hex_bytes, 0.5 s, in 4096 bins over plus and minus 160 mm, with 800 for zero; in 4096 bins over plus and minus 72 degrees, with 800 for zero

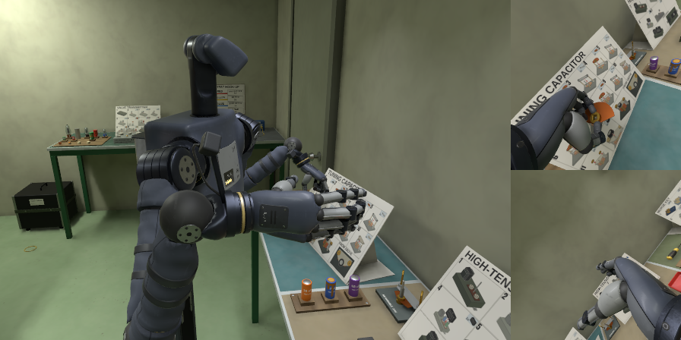R 109 201 510, 62 4 79, 79 1 -62, 96, tips 15 -12 123, 21 106 124, 4 106 125, -13 107 122, -28 104 102. L 229 524 1226, -6 98 -20, -94 1 34, 9, tips 18 -30 107, 18 -62 108, 7 -45 64, -10 -42 57, -22 -41 52. Base. Camera 711, 0 32 95, 100 0 0

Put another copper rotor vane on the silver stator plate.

800800800800800800000800800800800800800800800800800800800800800800C8F3FC80E816837811FFF800800800800800800800800800800800800800800800800800800
